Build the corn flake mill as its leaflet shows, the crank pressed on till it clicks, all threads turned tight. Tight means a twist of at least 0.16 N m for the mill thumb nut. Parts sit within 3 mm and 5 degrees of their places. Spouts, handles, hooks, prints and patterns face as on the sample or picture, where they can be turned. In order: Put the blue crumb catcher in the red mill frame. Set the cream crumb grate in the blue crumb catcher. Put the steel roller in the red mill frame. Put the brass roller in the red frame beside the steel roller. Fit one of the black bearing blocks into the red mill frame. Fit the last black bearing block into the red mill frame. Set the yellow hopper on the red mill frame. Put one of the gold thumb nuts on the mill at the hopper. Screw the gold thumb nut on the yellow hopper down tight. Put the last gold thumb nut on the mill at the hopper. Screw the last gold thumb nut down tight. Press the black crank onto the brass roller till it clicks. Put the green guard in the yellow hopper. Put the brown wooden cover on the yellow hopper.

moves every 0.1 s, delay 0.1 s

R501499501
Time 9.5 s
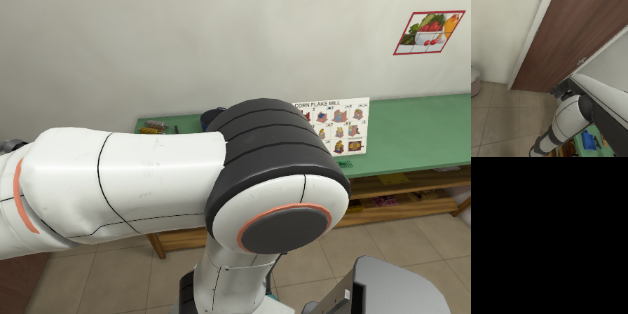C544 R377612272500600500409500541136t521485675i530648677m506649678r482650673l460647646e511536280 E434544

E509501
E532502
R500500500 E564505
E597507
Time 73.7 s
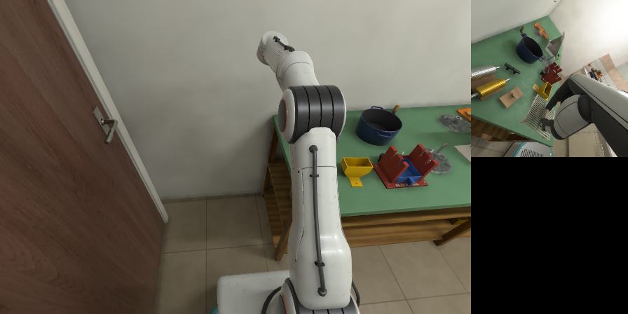C548 R572635418505597475600495500011t521543676i522588678m510563593r486560583l469558575e539560327 E495548

R542474481500482500500t501510498i501491498
R541479481501482500500t501511497i501490497m500501497r500501498l500501498
R542483480501482500500i501489497
R542487480501482500500r500501499
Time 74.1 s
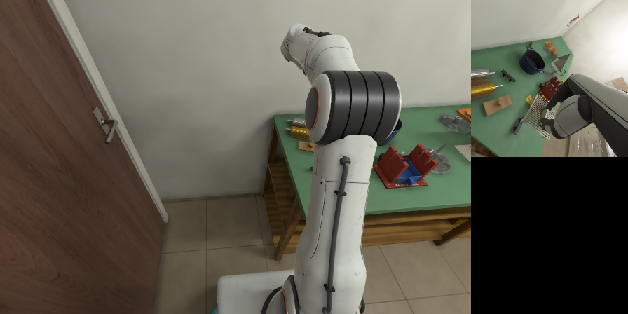C548 R588627412510597477597496524011t521544676i522588678m510564590r486561580l469559573e544549314 E495548

R542492480501481499500
R542495480501481499500
R542497479501482499500
R542498480501482500500
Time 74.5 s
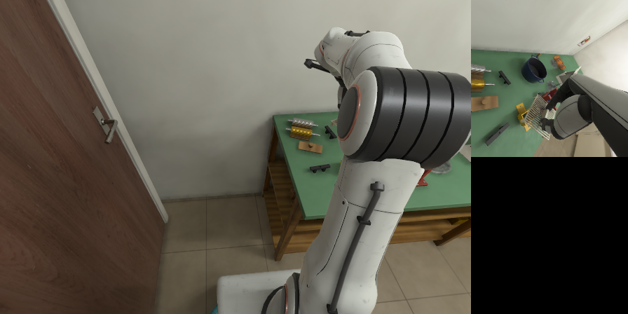C548 R607624404516597480586496551011t521544676i522588678m510564589r486561580l469559572e548541298 E495548

R542499480501482500500
R542498480501482500500
R543498479501481499500
R543499479501481499500
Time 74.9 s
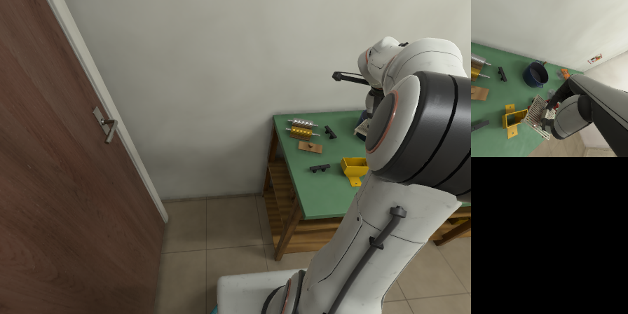C548 R628624395521597486566496575011t521544676i522588678m510564589r486561580l469559572e552537286 E495548

R539501481501483500500
R534501484501486500500
R532502485501487500500
R531505485501487500500
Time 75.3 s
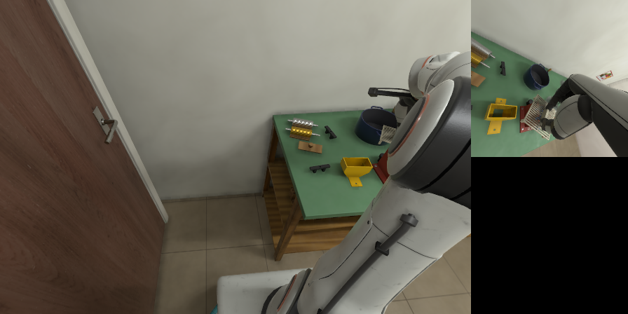C548 R642625389523597491549496587011t521544676i522588678m510564589r486561580l469559572e555536283 E495548

R531508485500487500500
R531512486501487500500
R531516486501486500500
R531521485501486499500
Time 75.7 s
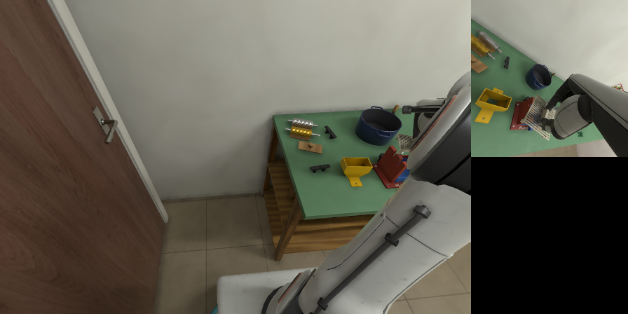C548 R657630383525597497528496596011t521544676i522588678m510564589r486561580l469559572e564539285 E495548

R531527484500486500500
R532534484500486500500
R532539485501486500500
R529540487501487500500
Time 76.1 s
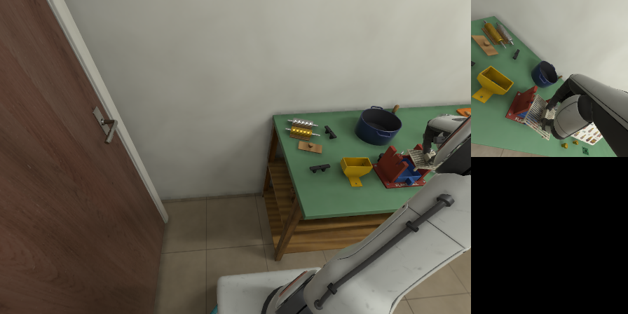C548 R672645377524597502507496600011t521544676i522588678m510564589r486561580l469559572e578545288 E495548

R524538491500489499500
R519535497500491499500
R511526508501494499500
R505519517500497499500
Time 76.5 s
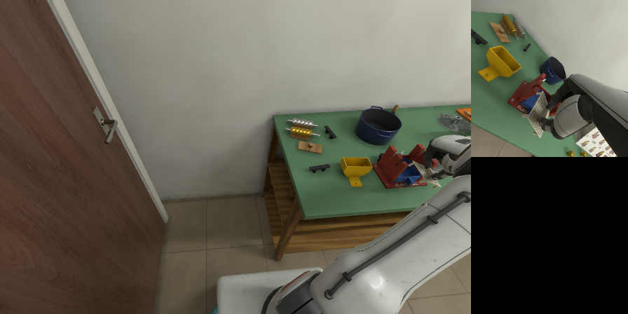C548 R680659375524597506494496600011t522544676i522588678m510564589r486561580l469559572e589553291 E495548

R500512524500498499500
R497509528
R496507528
R496506528
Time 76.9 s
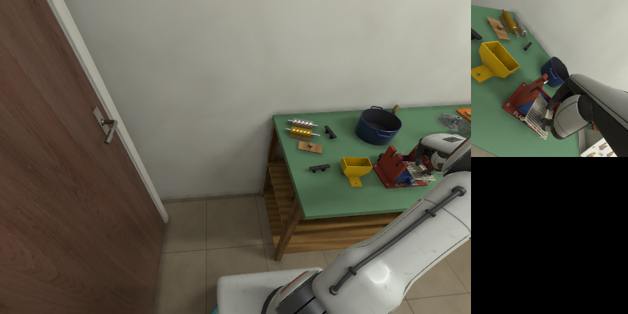C548 R680665386524597506491496599011t521544676i522588678m510564589r486561580l469559572e594559297 E495548

R496505526
R496505522t500510497r500500499
R498503514
R499501508t499509498i501491498
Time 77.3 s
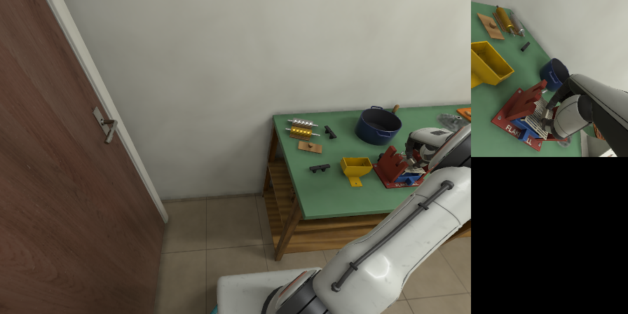C548 R679668397524597506491496600011t521544676i522588678m510564589r486561580l469559572e595564303 E495548

R499499504t500508498i502492498
Rt500504499i501496499
Rm499499502r500499502l501499502
Rm499499503r500499503
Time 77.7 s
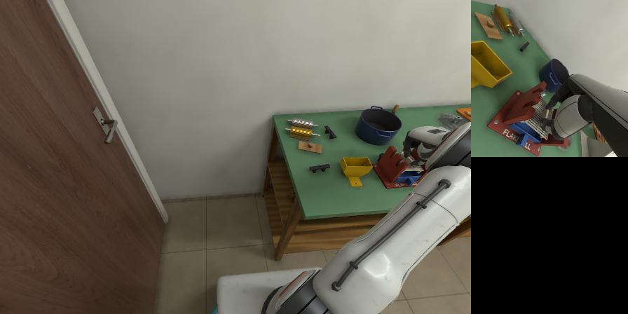C548 R679668399525597506491496600011t520544676i522588678m510564589r486561579l469559572e595565304 E495548

Rm500499503l501499502
hold
R499499499
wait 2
R498499500
hold
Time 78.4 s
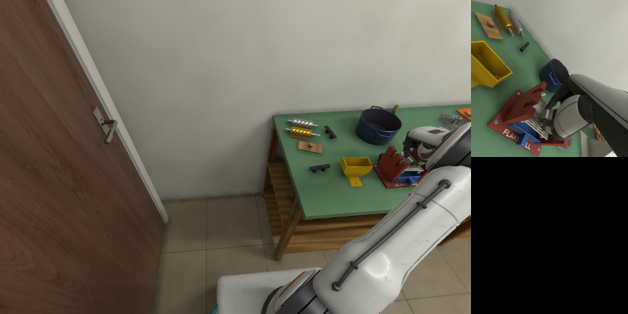C548 R679668399525597507491495599011t520544676i522589678m510563592r486560582l469558575e595565304 E495548

hold
hold
R499498499500501498500
R498498499501501496500
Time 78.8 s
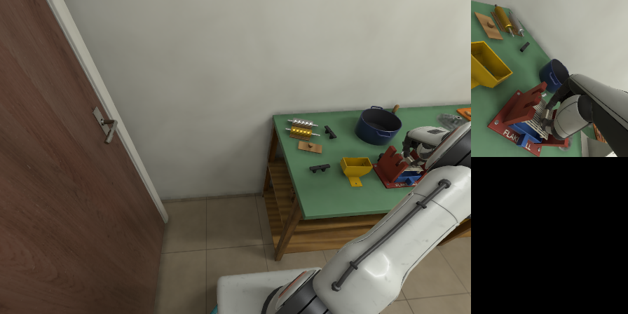C548 R679668399526596506492496600011t520544676i522589678m510563592r486560582l469558575e595565304 E495548

R496498500502500494500t502505499m500500502r500500501l501500501
R496499499502500493500
R497499499501501493500
R498499499501501495500
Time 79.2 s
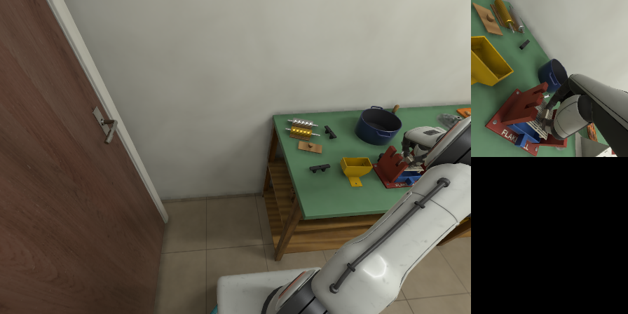C548 R678668399535593509492494599011t521544676i522589678m510563594r486560583l470558575e591561303 E495548

Ri500494498m500500499
R499499499500500499500i500495498r500500499l500500499
R499499499i500495499
Rl501500500
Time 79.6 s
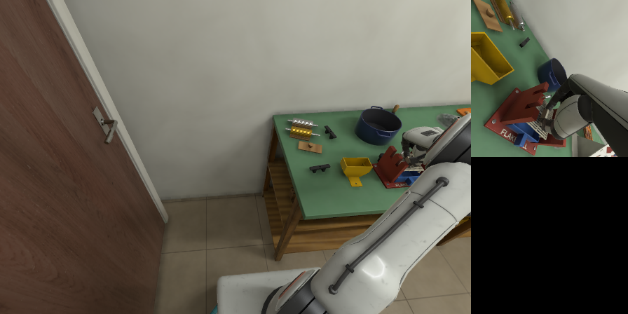C548 R678668399537593509492494599011t521543676i522589678m510563593r486560583l469558575e591560303 E495548

Rl501500501
hold
hold
R500499499499499500500
R500499499499498499500
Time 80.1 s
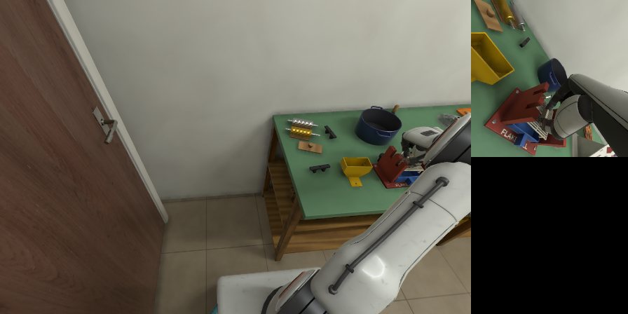C548 R678668399537593508492494599011t521543676i522589678m510562593r486560583l470558575e591561303 E495548

R499500499498497499500
R499501499497497499500
R499502500
R499503500
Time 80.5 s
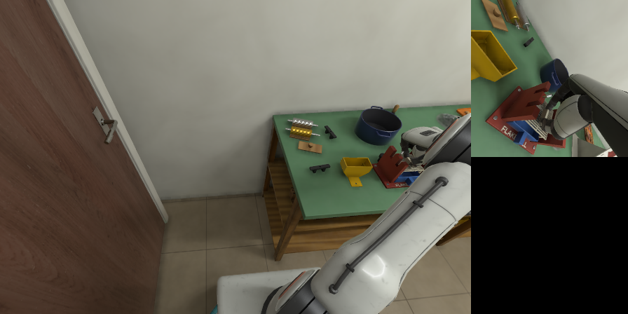C548 R678669399538592507488497599011t521543676i522589678m510562593r486560583l470558575e591561304 E495548

R499504499
R499505499
R499505499
R499504499
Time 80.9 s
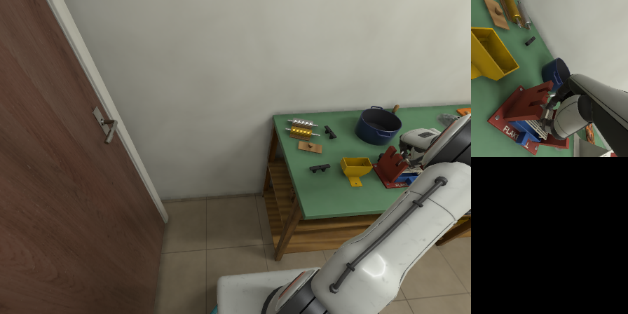C548 R678671399538592507488497599011t521543676i522589678m510562593r486560583l470558575e592562304 E495548

R500504499
R500504499t500505499m499500501r499500501
R499504499
R499504499
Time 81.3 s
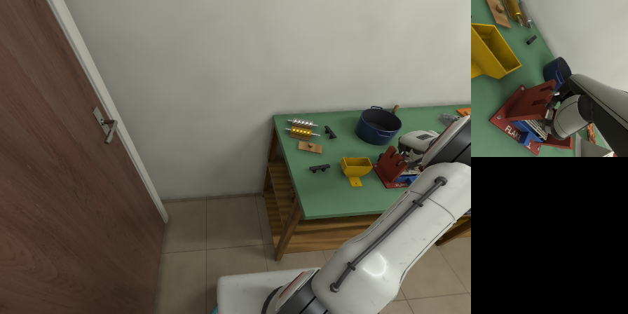C548 R678673399538592507488497599011t521544676i522589678m509562593r486560583l470558576e592563305 E495548

R499505499
R499505499
R499504499
R499504499
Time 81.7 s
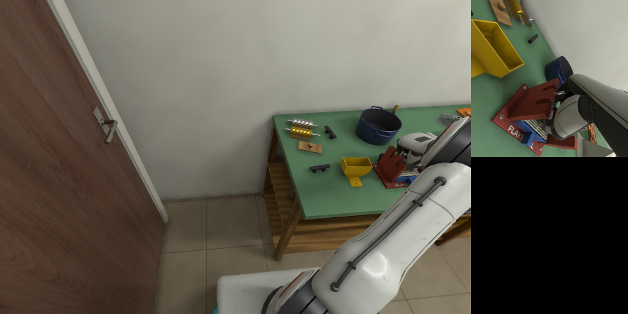C548 R678676399538592507488497599011t521544676i522589678m509562594r485560584l470558576e593564306 E495548

R499504500
R499504500
R499503499
R499502499
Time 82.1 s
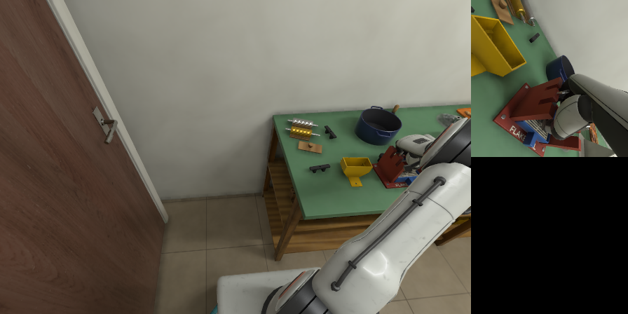C548 R678678399538592507488497599011t521544676i522589678m509562594r485560584l470558576e594565306 E495548

hold
hold
Rt500503499i501496499
R499498499t500501500i500499500
R499497499t500499500i500501500l500500501
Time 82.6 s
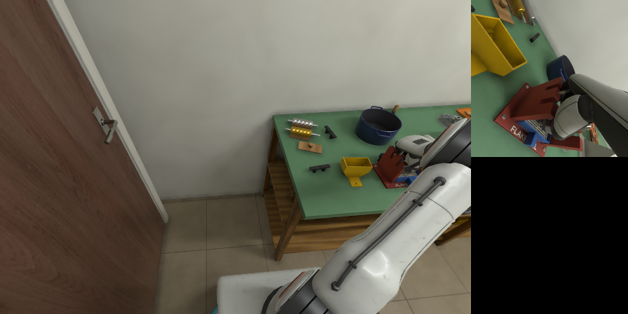C548 R678679399538592507488497599011t521543676i522589678m509562594r485560584l470558576e594565306 E495548

Rt500499500l500500501
Rt500498500i499502500l500500499
R500498499t500498500i499503500l501500499
Rt500495500i499507500m500500502r500499501l501499501
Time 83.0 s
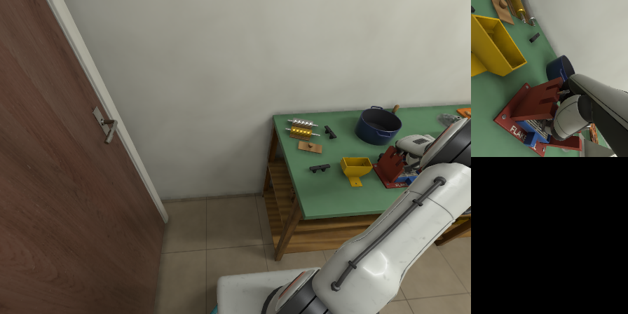C548 R678678399538592507488497599015t521541676i521591679m509562594r485560584l469558576e594565306 E495548

Rm500500503r500500503l501498504
Rt500496500m500501505r500500503l501498506
Rm500502505r500500503l501499506
Rm500501505r500500503l501499503
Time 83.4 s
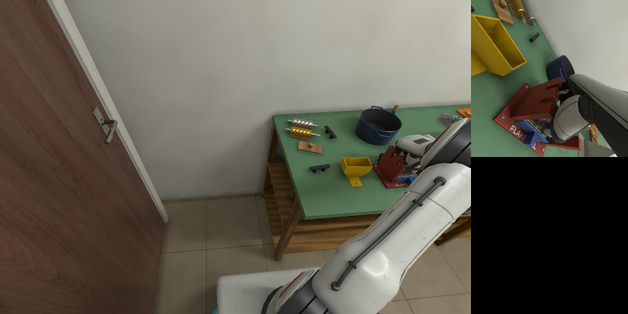C548 R679678399538592507488497599023t521536676i521598679m509563599r485559587l469556581e594565306 E495548

R499496499r500500503l501500503
R499493499m500500503r500500503
R499485499
R500478498m500500502r500499502
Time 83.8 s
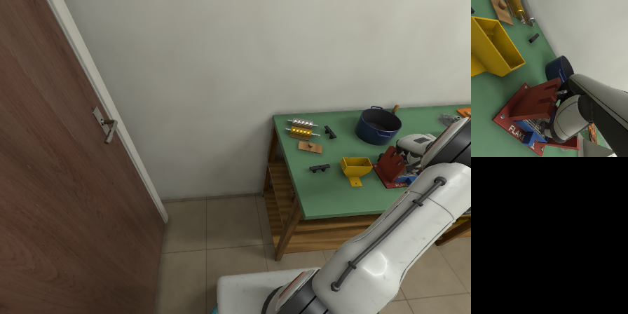C548 R678677399538592507488498599023t521536676i521598679m509563602r486559591l470555584e593565306 E495548

R500468494m500499502
R500463489
R500461486m500499502r500499501
R500467485
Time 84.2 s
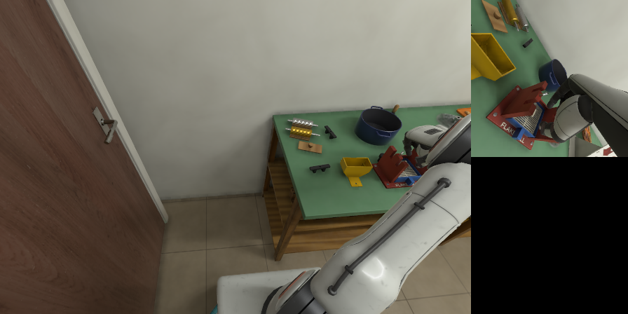C548 R679661395538592507488497599023t521536676i521598679m509562605r486558592l470556584e589557300 E495548

R500477487r500499501
R500486491
R500493495499500500500
hold
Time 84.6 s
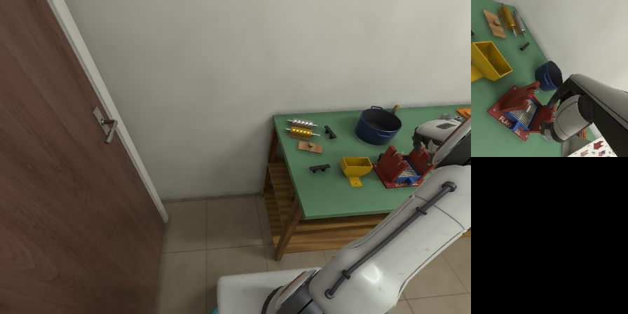C548 R679654391538592507488497599022t521536676i521598679m509562605r486557593l470556584e587554298 E495548

hold
hold
Rt501498500i500502500m499500501
Rt500488502i501515502m499501516
Rt500470503i506532503m497515545
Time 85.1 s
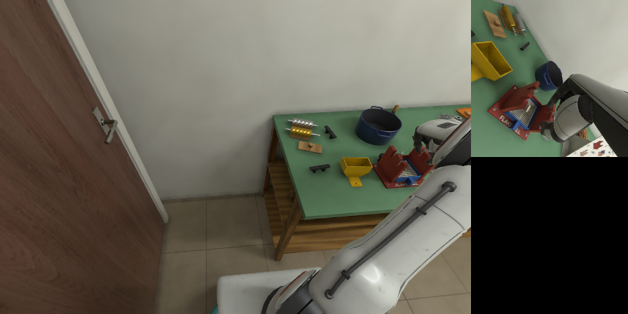C548 R679654391538592507488498599024t521535677i521599679m509562606r486557593l470556584e587554297 E495548

Rt500462501i506541499m497554565
Rt501463497i509529497m500580552
Rt501477496i508519496m503569524
Rm503532502
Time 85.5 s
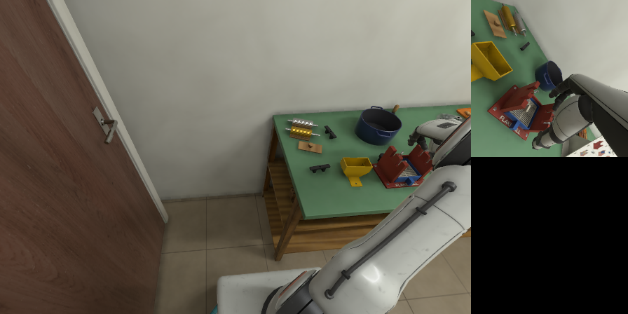C548 R679654391538592507488498599109t521496678i528640679m506612675r486557593l470556584e587554297 E495548

Rt500496499m501512499
hold
R497498501t499506501i500495500m500494500
R494498503t500512501i500489500m500487500
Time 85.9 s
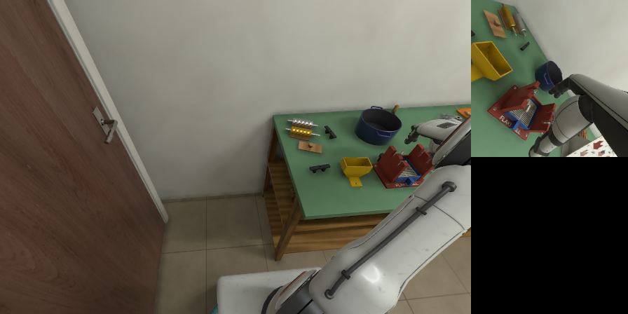C548 R679654391538592507488498599136t522484675i534647678m509648678r486557593l470556584e587554297 E495548

R487496507500501501500t500515501i500490500m500487500
R478494511500502503500t500512500m500488500
R470492516500503503500t500512500i500494499m500488500
R466492519499504503500t500513500i500490499m500488500
